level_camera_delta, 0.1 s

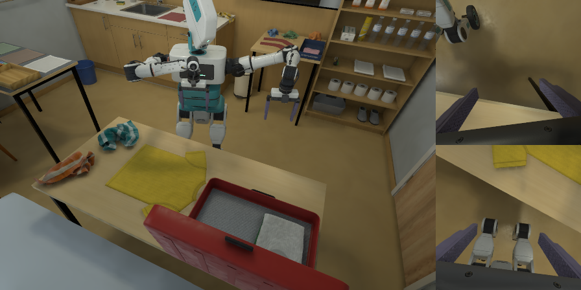R -109 778 1140, 0 100 0, -100 0 7, 128. L 349 760 1033, 0 100 0, 100 0 -7, 128. Base. Camera 968, 2 69 73, 100 -3 0

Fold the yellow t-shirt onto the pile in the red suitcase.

R500500499500500500500 L500501499500500500500 B550500500
